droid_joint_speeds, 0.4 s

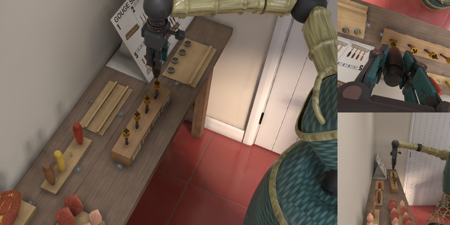R joints 95 39 95 101 95 97 -139, 748 -115 259, 0 0 -100, -37 93 0, 30. Torso joints 622. Base. Camera -60 630 1497, 41 -41 -81, -68 -74 3

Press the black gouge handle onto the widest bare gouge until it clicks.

[-0.03, 0.01, 0.02, 0.01, -0.02, 0.01, -0.01, 1.00, 0.000, 0.000, 0.000, 0.000]
